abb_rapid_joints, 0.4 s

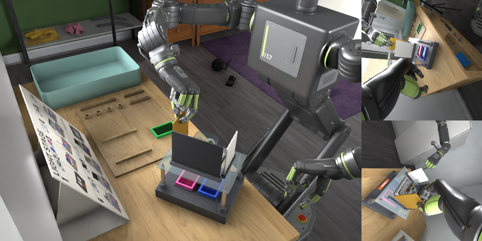R joints 97 22 -86 76 124 -61 -77, 531 41 1028, 33 24 -91, -46 88 7, 0, tips 15 39 124, 23 53 125, 7 52 125, -10 43 56, -22 42 51. L joints 64 93 -69 113 120 -47 -90, 424 363 935, 52 4 -85, -8 100 0, 12, tips 15 -27 124, 15 -66 125, 7 -43 74, -10 -40 66, -21 -39 60. Torso joints 370. Base. Camera 948 610 1567, -47 -64 -62, -81 59 1
T_ROB_R: MoveAbsJ [96.6,21.7,-85.9,75.6,124.0,-61.0,-76.6], vmax, fine, tool0;
T_ROB_R: g_MoveTo 0.0;
T_ROB_R: Set_thumb [15.4,38.9,123.5];
T_ROB_R: Set_index [23.0,52.6,125.0];
T_ROB_R: Set_middle [6.6,52.0,124.7];
T_ROB_R: Set_ring [-9.9,43.4,55.7];
T_ROB_R: Set_little [-21.8,41.6,50.6];
T_ROB_L: MoveAbsJ [64.2,93.3,-68.6,112.6,120.4,-47.3,-89.7], vmax, fine, tool0;
T_ROB_L: g_MoveTo 12.3;
T_ROB_L: Set_thumb [14.7,-27.3,124.1];
T_ROB_L: Set_index [15.0,-66.1,125.2];
T_ROB_L: Set_middle [6.7,-43.0,74.0];
T_ROB_L: Set_ring [-9.7,-40.4,66.2];
T_ROB_L: Set_little [-21.0,-38.7,59.9];
Set_torso [369.7];
Set_base [0.0,0.0,0.0];

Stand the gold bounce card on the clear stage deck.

T_ROB_R: MoveAbsJ [95.8,20.1,-85.5,73.2,124.0,-63.8,-80.9], vmax, fine, tool0;
T_ROB_R: Set_thumb [16.4,50.6,119.3];
T_ROB_R: Set_index [22.5,46.3,122.1];
T_ROB_R: Set_middle [5.5,46.5,122.3];
T_ROB_R: Set_ring [-10.0,43.6,55.5];
T_ROB_R: Set_little [-21.4,41.6,50.6];
T_ROB_L: g_MoveTo 12.6;
T_ROB_L: Set_thumb [14.6,-27.4,124.0];
T_ROB_L: Set_index [14.5,-66.6,125.3];
T_ROB_L: Set_middle [6.6,-43.2,74.2];
T_ROB_L: Set_ring [-9.7,-40.5,65.6];
T_ROB_L: Set_little [-20.7,-38.6,59.9];
Set_base [0.0,-0.1,0.0];
